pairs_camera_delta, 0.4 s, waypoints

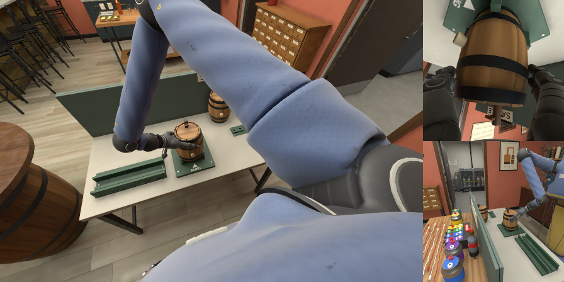R -159 0 892, 39 -2 92, -87 -35 35, 152, tips 0 -91 177, 15 79 179, -15 87 177. Base. Camera 890, 0 -62 -79

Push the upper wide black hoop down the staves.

position x=+0 y=+1 z=+1 rotation rx=-0.3 ry=+0.1 rz=+0.1 thumb thumb_x=+0 thumb_y=-14 thumb_z=-8 index index_x=+0 index_y=+19 index_z=-5 middle middle_x=+0 middle_y=+13 middle_z=-4 | base forward=+0 left=+0 turn_left=+0.0
